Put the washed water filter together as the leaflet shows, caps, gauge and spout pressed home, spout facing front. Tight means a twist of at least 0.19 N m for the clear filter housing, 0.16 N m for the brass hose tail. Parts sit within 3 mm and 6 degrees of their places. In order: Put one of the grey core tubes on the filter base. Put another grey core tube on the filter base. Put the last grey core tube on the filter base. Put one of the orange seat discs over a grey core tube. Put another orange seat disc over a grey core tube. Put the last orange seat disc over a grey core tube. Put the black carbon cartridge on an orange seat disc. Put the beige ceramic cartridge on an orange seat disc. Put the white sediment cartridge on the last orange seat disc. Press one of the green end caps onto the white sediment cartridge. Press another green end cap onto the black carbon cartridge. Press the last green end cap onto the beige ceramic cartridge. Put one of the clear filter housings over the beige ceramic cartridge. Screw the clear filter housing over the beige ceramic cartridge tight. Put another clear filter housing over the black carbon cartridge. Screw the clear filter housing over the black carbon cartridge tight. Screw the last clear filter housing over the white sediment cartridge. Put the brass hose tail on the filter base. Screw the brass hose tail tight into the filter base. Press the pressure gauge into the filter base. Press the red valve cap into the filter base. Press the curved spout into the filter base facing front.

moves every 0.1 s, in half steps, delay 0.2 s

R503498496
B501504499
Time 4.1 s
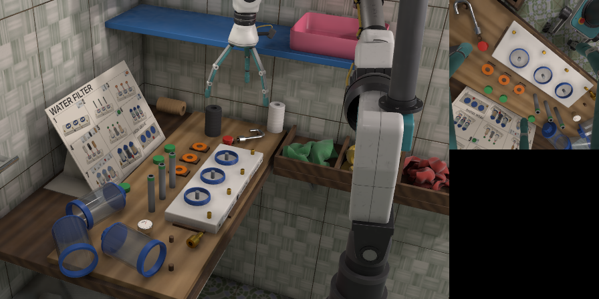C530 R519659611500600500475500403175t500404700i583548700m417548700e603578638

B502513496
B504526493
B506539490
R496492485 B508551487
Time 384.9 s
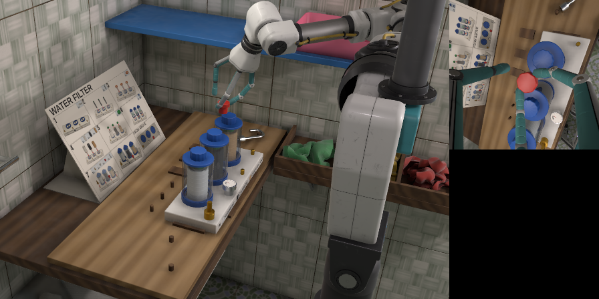C530 R508664605467590528574543449041t500467700i516514701m474506702e625594582

R542536464502452500500
R556564462502454500500
R564588463500458500500e556484462
R557604472e534494475
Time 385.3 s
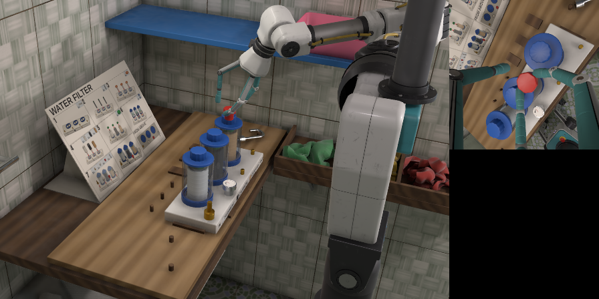C530 R513668600460590518585544472041t500467700i516514701m474506702e634591577

R541610480500494500500
R524610485500514500500
R512608488500526500500
R503588490500526500500
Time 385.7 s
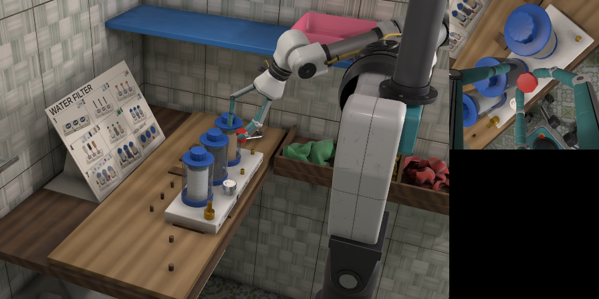C530 R522686595458590513588544484041t500467700i516514701m474506702e637590575

R501566492500522500500
R501538496500514500500
R501522496
R500508498500504500500
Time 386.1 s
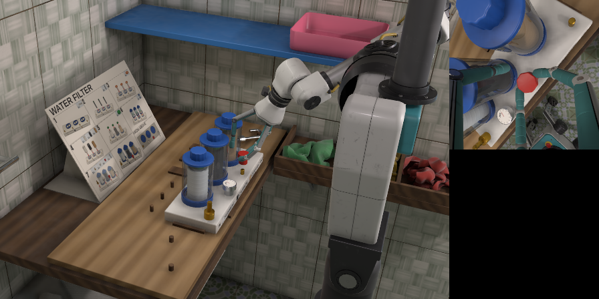C530 R523701594460590519585544471041t500467700i516514701m474506702e632593578

hold
hold
hold
hold
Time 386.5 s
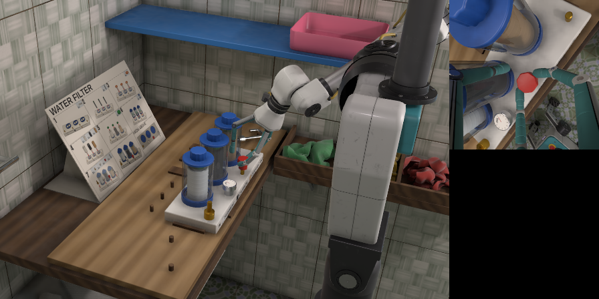C530 R523703595461590520584544469041t500467700i516514701m474506702e631594579

R500498500
R500500502500500498500
R500504502
R500508500
R500510498
R501512496
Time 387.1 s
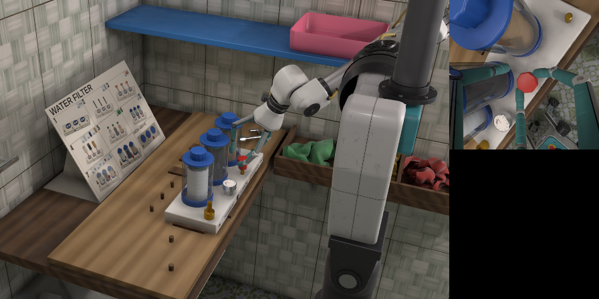C530 R523704595462590520585543469041t500467700i516514701m474506702e630594579

R501512496
R500512498
R500512498
R500512498
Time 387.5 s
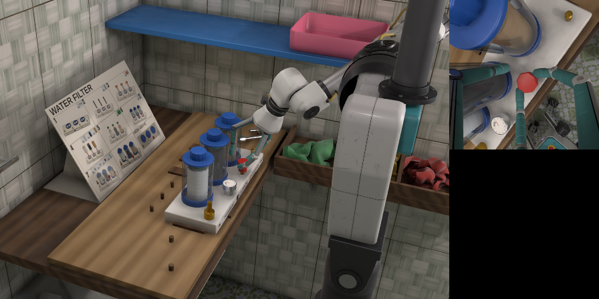C530 R523706595462590520585543469041t500467700i516514701m474506702e629594580

R501508496
hold
hold
hold
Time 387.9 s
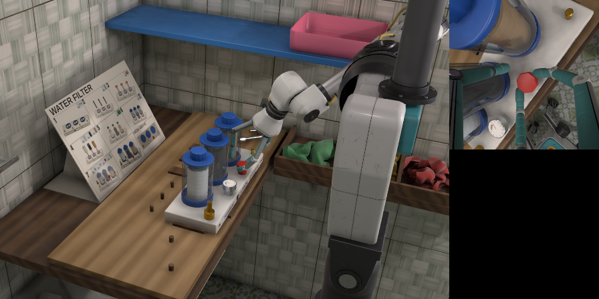C530 R523708595462590520585543469041t500467700i516514701m474506702e628595580

Ri500496499m512499498
R500498498500502500500i500499500m504500499
Rt500499500i499501500m499500500
Rt500498500i498502500m498501500
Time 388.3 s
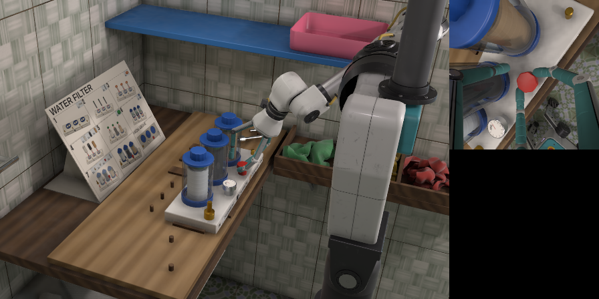C530 R523708595462590520585543469041t500467700i518513701m475506702e628595580

Rt500497500i500502500m498501500
Rt500497500i501502500m498502500
Rt500495500i506503499m495505499
Rt500497500i510503499m495508499
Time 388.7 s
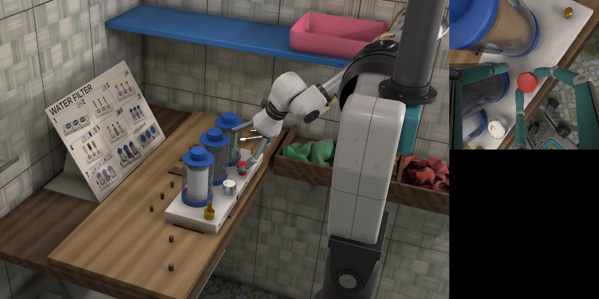C530 R523708595462590520585543468046t500464700i518515701m471507702e628595581

Rt500499500i509502499m499507498
R498496498497500493500t500505500i502497499m507503498
R496498497489500478500m507500499
R494498497481502465500t500505500
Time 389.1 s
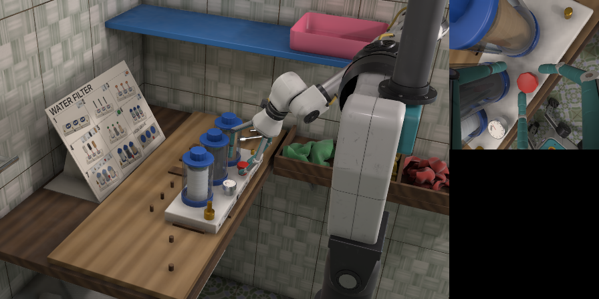C530 R523708595463591520585542468056t500463700i527517700m470515700e628595581

R493500495476502454500t500505500m500501500
R493500495475502452500t500503499i496498499m505498499
R493500493476500454500t500511497i485491496m516491496
R495498491481500465500t500518495i476486492m525486492
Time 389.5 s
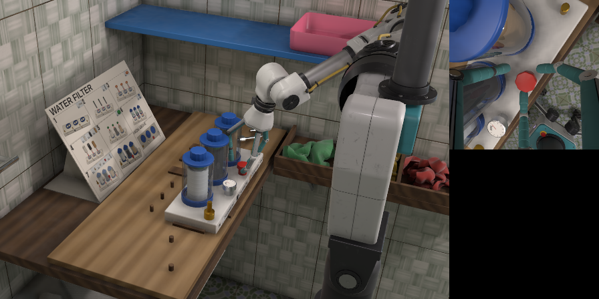C530 R523709595484598509591518463046t500470699i525514699m474515699e617598586

R497496493489500478500t500499501i505503502m497502501
Ri507507503m494505502
Rt500492503i508508503m493506502
Rt500497501i504503501m496503501
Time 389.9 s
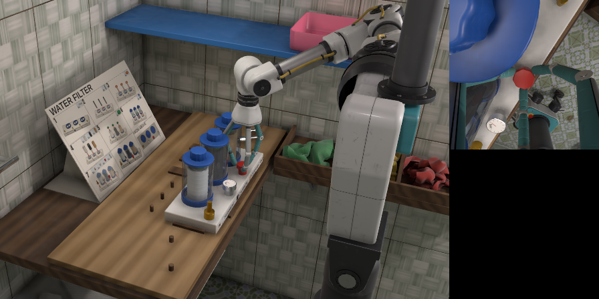C530 R523709593500600500593500463040t500473699i523513699m477513699e608600589

Rt500499500i500500499m500500499
Rt500504499i495497499m504498499
Rt500506500i494496500m505497500
Ri496497500
Rt500504500i495497500m504497500
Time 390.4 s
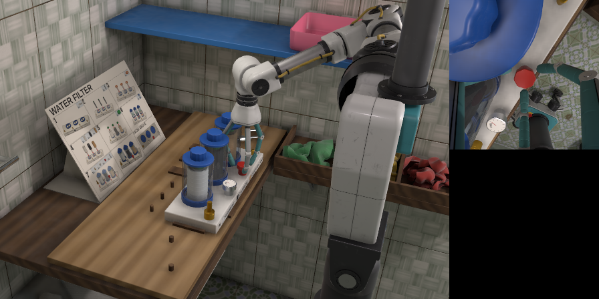C530 R523709593500600500593500463042t500472699i524514700m476514699e608600589

Rt500505500i495497500m505497500
Rt500505500i495497500m505497500
Rt500501500i498499499m501499499
Rt500510497i485492495m514492495
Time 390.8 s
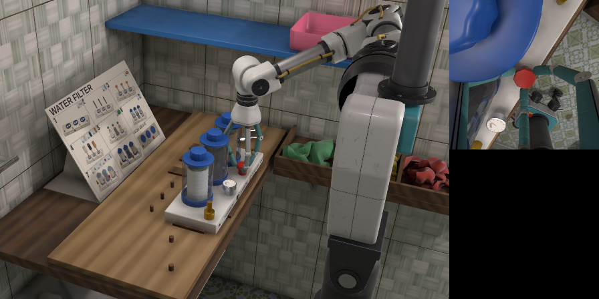C530 R523709593500600500593500463032t500478700i520511700m480512700e608600589

Rt500520492i472484488m527485489
Rt500528489i464479483m536480484
Rt500526490
Ri464479483
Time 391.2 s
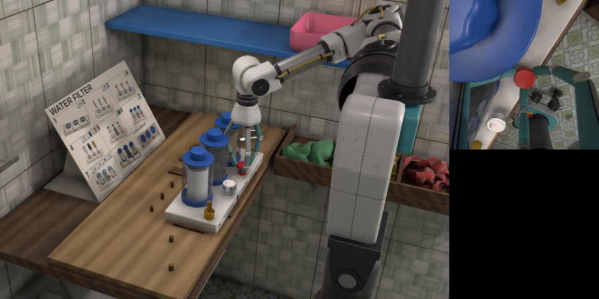C530 R523709593500600500593500463029t500481699i519511700m481511699e608600589

Rt500524491m535479484
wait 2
R503498496
R503502496
R503506496
R501510496
R501512496
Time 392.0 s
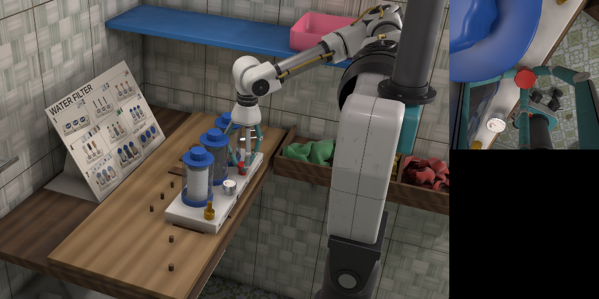C530 R523710593500600500593500463028t500481698i519511700m481511699e608600589

R503516496i464481483m535481483
R503518496
R503522496
R503524496i464481484m534481485
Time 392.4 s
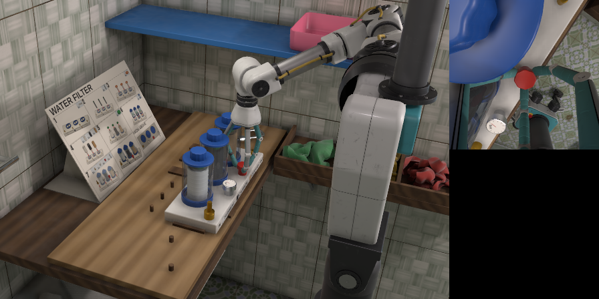C530 R523710594500600500593500463028t500481698i519511699m482511699e607601589

R503526496t500525491i465479484m534480485
R503528496
R500500500500500500500
hold
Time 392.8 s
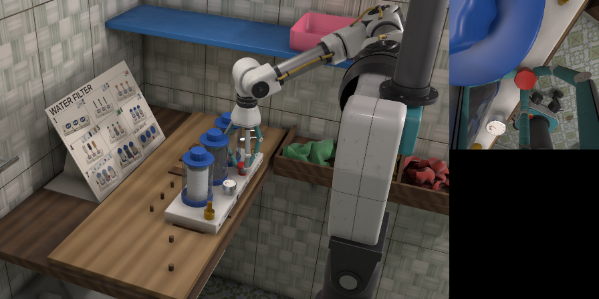C530 R523711594500600501593500463028t500482697i519511699m482511698e607601589

hold
hold
hold
hold
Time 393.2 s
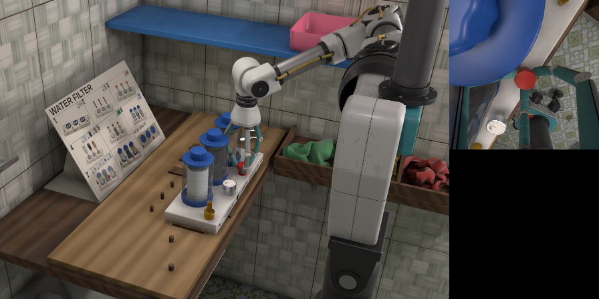C530 R523710594500600500593500463028t500482698i518511699m481511698e607601589

R500498498
hold
hold
hold
R500498498
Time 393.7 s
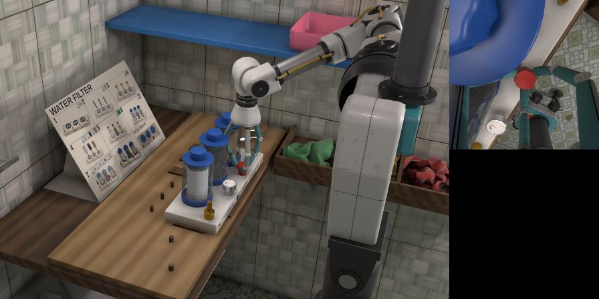C530 R523710594500600500593500463028t500482698i518511699m481511698e607601589

hold
R500498498500500500500
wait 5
R500500498t500521493i470482488m530483488
R500502500t500509497i487492496m513493496
R500504500t500499500i500500501m500500501
Ri501500500m499500500
Rt500498500i501500500m499500500
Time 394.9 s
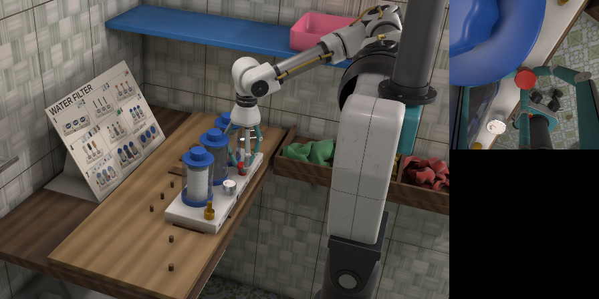C530 R523710594500600500593500463030t500481698i519512699m480512699e607601589

R500498498t500498500i502500499m499500499
R501474496502500498500t500496500i503502499m498501499
R501444496503504496500
R499410492506514487500i502501500
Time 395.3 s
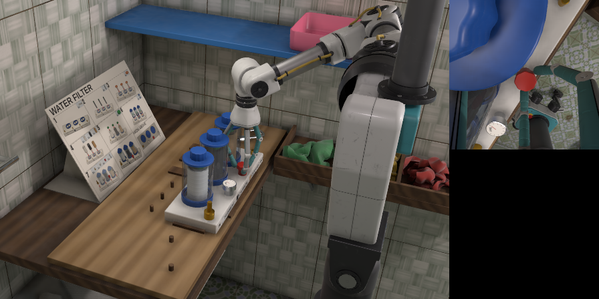C530 R523710594501600500593500463036t500478698i522513699m477513699e607601589

R501388490509524479500t500498501i502501501m499500501
R506386487512528475500t500497501m499500501
R516402490513528478500t500497502
R534432503513526480500t500497501
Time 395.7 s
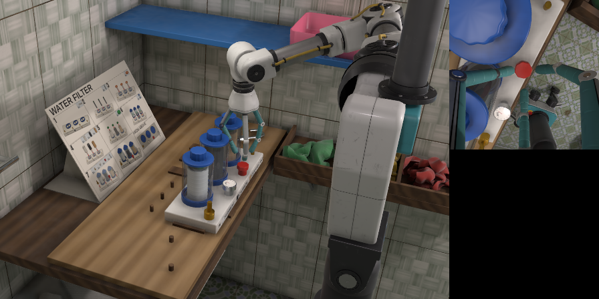C530 R524694593510599504588493453042t500474699i524515699m476514699e606599589

R549462525513524480500
R565494554513528478500
R569514579518530474500
R569526597522534473500
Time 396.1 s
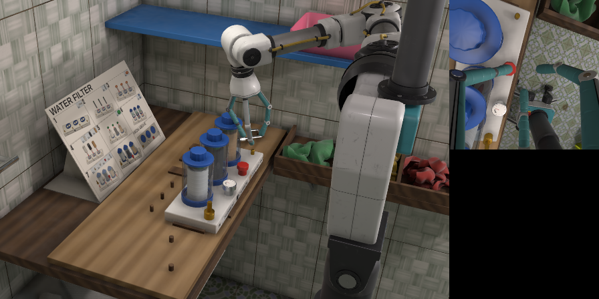C530 R532685597523597509578488439044t500471700i525515700m476514699e606599589

R561532606524534473500
R552536613526534473500
R544540617528532474500
R527546619530532474500e419528513
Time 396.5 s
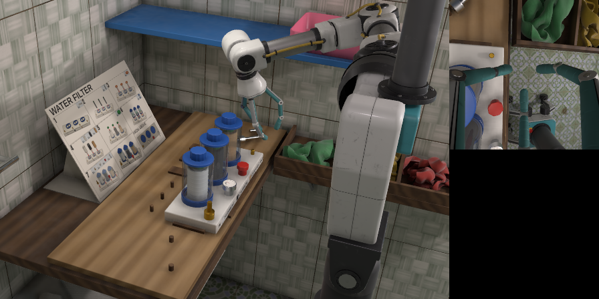C530 R543690615540590515562485423044t500471700i525515700m476514699e602601590

R511552619532530474500
R486560613529524478500
R464568606525518483500
R447574597518510490500
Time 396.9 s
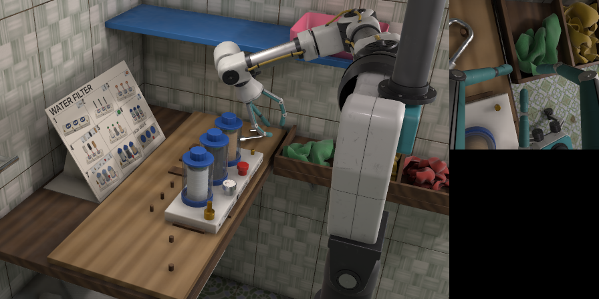C530 R547699636556580520545491411044t500471700i525515700m476514699e587606592

R440574590
R447564575
R459548557
R475526533
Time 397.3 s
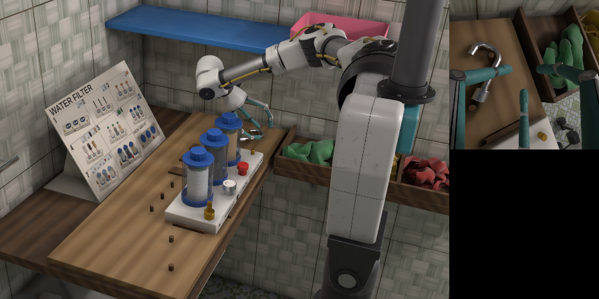C530 R539711653562576522539495408044t500471700i525515700m476514699e564617588

R490510513
hold
hold
hold
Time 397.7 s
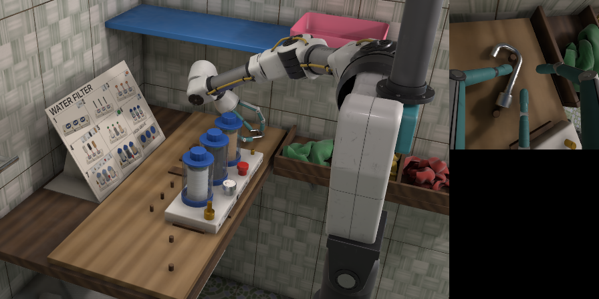C530 R535715658561576523540495408044t500471700i525515700m476514699e556621586

Rm509495501
hold
Rm509495500
Rm511494499
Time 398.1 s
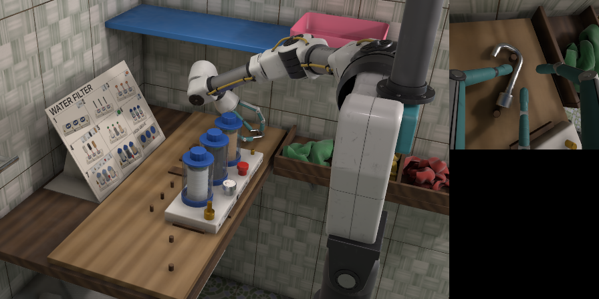C530 R535715658561576523540496409039t500471700i525515700m482510700e556621586

Rm511494498
Rm510494498
hold
hold
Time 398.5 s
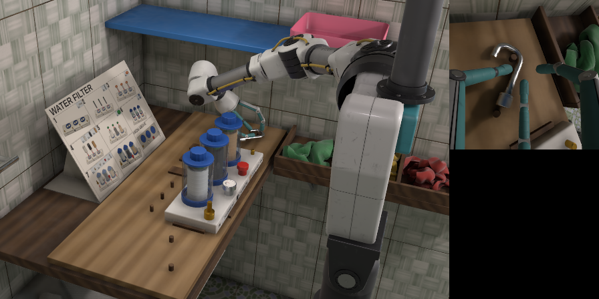C530 R535715658561576523540496409030t500471700i525515700m494503698e556621586

hold
R503510494
R503524494502502500500
R501534494
R501534494
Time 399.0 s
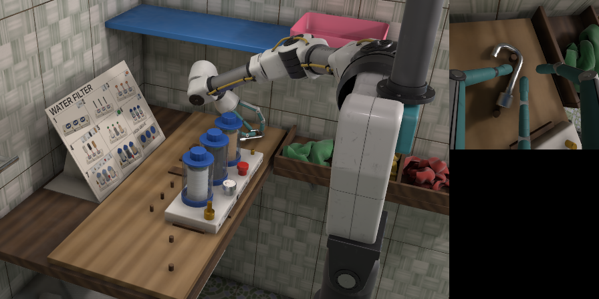C530 R535716658561576523540496409028t500471700i525515700m497502698e555622585

R501522494
hold
hold
hold
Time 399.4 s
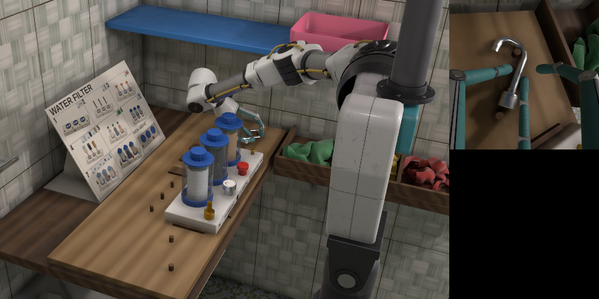C530 R535722657561576523539496408028t500471700i525515700m497502698e553626583

R503496494t500506501
Rt500505501
Rt500505501
Rt500507500
hold
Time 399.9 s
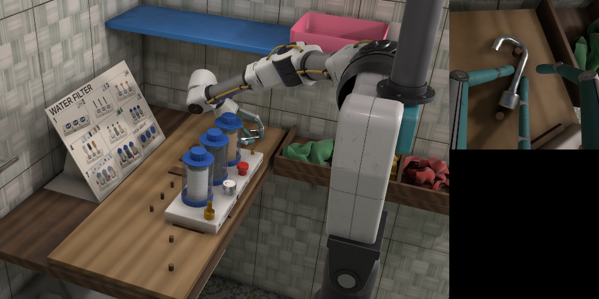C530 R535722657561576523540496408025t500476701i525515700m497502698e553626583

Rt500507500
Rt500508499m501499500
Rt500509498m501497499
Rt500511497m502495499
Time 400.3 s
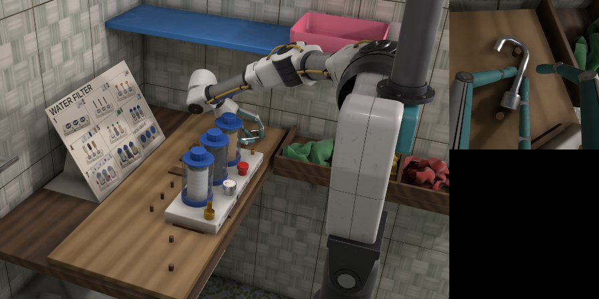C530 R535722657561576523540497408022t500481701i525515700m497503698e553626583

Rt500512496m502492498
Rt500512496m502490497
Rt500512496m504488496
Rm506487496
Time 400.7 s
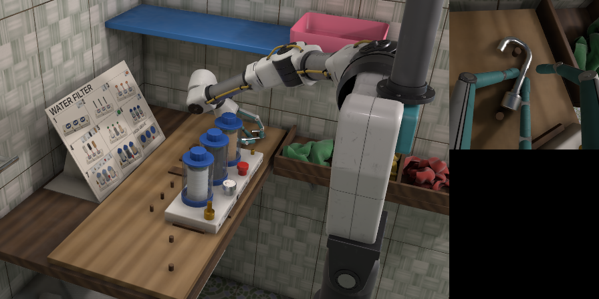C530 R535722657561576523540496408020t500485700i525515700m497505699e553626583

hold
hold
hold
R503494494
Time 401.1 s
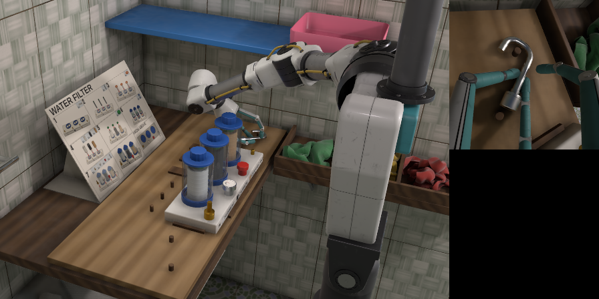C530 R535722657561576523540496408019t500486700i525515700m497505698e553626583

hold
hold
R503494494
hold
hold
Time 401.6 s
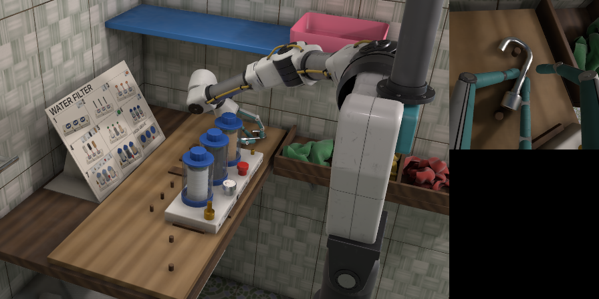C530 R535722657561576523540496408019t500486700i525515700m497505698e553625583

hold
R501472494
R497450493
R478428485
R455420473e489464504
R428422455e468468497
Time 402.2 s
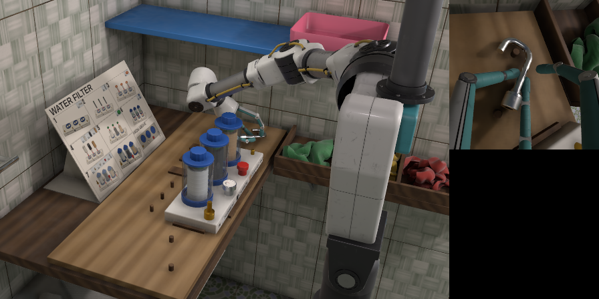C530 R535718657561576523540496408019t500486700i525515700m497505698e556622585

R413424443
R405430432
R404432425
R405436419
